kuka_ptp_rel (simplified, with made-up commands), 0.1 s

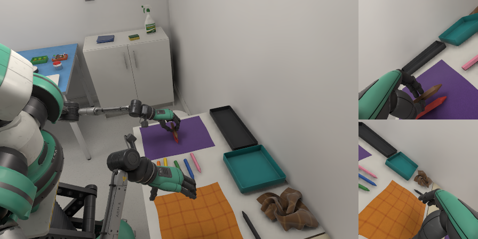R joints 54 50 -44 134 41 -98 60, 444 -143 204, 0 0 -100, 100 0 0, 96, tips 15 -12 123, 21 106 124, 4 106 125, -13 107 122, -28 104 102. L joints 5 45 -9 114 18 -49 32, 538 302 61, 31 1 -95, -95 0 -31, 11, tips 16 -36 123, 23 -61 125, 7 -61 124, -10 -43 56, -22 -41 51. Torso joints 237. Base. Camera 403 -542 802, 15 77 -63, 97 -24 -5

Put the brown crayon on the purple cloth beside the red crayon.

R: PTP_REL {A1 0.01, A2 0.00, A3 0.00, A4 0.05, A5 0.00, A6 -0.03, A7 0.03}
L: PTP_REL {A1 -0.87, A2 0.15, A3 0.38, A4 -0.21, A5 -0.02, A6 0.88, A7 -0.04}
L: GRIP(0.0)
